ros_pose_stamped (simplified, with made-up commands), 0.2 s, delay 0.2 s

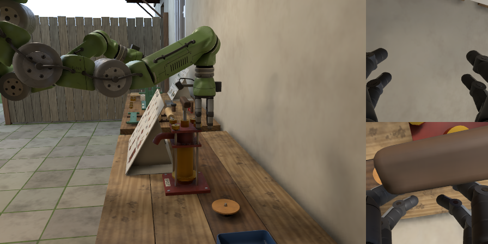R 650 -73 232, 0 1 -100, 30 95 1, 27, tips 18 -20 146, 18 23 147, -18 21 147, -18 -21 146. L 565 217 378, 89 19 -41, -21 98 0, 102, tips 18 59 146, 18 -59 146, -18 -59 146, -18 59 146. Base. Camera 322 -951 482, 27 93 -25, 96 -28 0
right_pose: {position: {x: 0.6496, y: -0.0725, z: 0.2320}, orientation: {x: 0.153, y: 0.988, z: 0.004, w: 0.002}}
right_gripper: {position: 0.0271}
right_thumb: {thumb_x: 0.0180, thumb_y: -0.0200, thumb_z: 0.1463}
right_index: {index_x: 0.0184, index_y: 0.0231, index_z: 0.1470}
right_middle: {middle_x: -0.0184, middle_y: 0.0209, middle_z: 0.1468}
right_ring: {ring_x: -0.0184, ring_y: -0.0206, ring_z: 0.1462}
left_pose: {position: {x: 0.5654, y: 0.2173, z: 0.3780}, orientation: {x: -0.088, y: 0.834, z: 0.057, w: 0.541}}
left_gripper: {position: 0.1018}
left_thumb: {thumb_x: 0.0184, thumb_y: 0.0587, thumb_z: 0.1464}
left_index: {index_x: 0.0184, index_y: -0.0590, index_z: 0.1465}
left_middle: {middle_x: -0.0184, middle_y: -0.0590, middle_z: 0.1465}
left_ring: {ring_x: -0.0184, ring_y: 0.0590, ring_z: 0.1465}
base: {forward: 0.0000, left: 0.0000, turn_left: 0.000}

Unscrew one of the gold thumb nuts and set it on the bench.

right_pose: {position: {x: 0.6481, y: -0.0703, z: 0.2320}, orientation: {x: 0.158, y: 0.987, z: 0.001, w: -0.001}}
right_gripper: {position: 0.0255}
right_thumb: {thumb_x: 0.0186, thumb_y: -0.0203, thumb_z: 0.1467}
right_index: {index_x: 0.0184, index_y: 0.0201, index_z: 0.1461}
right_middle: {middle_x: -0.0184, middle_y: 0.0204, middle_z: 0.1463}
right_ring: {ring_x: -0.0184, ring_y: -0.0200, ring_z: 0.1461}
left_pose: {position: {x: 0.5656, y: 0.2181, z: 0.3774}, orientation: {x: -0.088, y: 0.835, z: 0.057, w: 0.541}}
left_gripper: {position: 0.1020}
left_thumb: {thumb_x: 0.0184, thumb_y: 0.0579, thumb_z: 0.1469}
left_index: {index_x: 0.0184, index_y: -0.0594, index_z: 0.1469}
left_middle: {middle_x: -0.0184, middle_y: -0.0594, middle_z: 0.1469}
left_ring: {ring_x: -0.0184, ring_y: 0.0594, ring_z: 0.1469}
base: {forward: -0.0004, left: 0.0000, turn_left: -0.001}
